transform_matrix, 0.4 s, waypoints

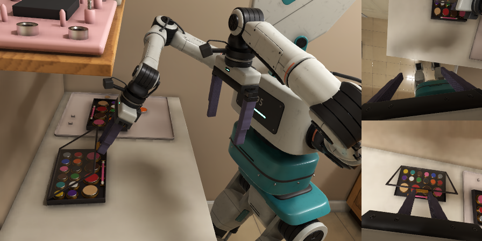R 556 -166 122, 45 -11 -89, -23 -97 0, 40. L 290 64 293, 0 0 -100, 0 -100 0, 128. Base. Camera 713 643 683, -40 -78 -49, -91 40 11
right matrix: 0.864 -0.232 0.447 0.556 -0.207 -0.973 -0.106 -0.166 0.459 -0.001 -0.888 0.122; gripper: 0.040
left matrix: 1.000 0.001 0.001 0.290 0.001 -1.000 -0.001 0.064 0.001 0.001 -1.000 0.293; gripper: 0.128
base: 0.000 0.000 0.000

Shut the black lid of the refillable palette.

right matrix: 0.891 -0.225 0.395 0.531 -0.205 -0.974 -0.092 -0.160 0.406 0.001 -0.914 0.053; gripper: 0.035
left matrix: 1.000 0.001 0.001 0.291 0.001 -1.000 0.000 0.064 0.001 0.000 -1.000 0.293
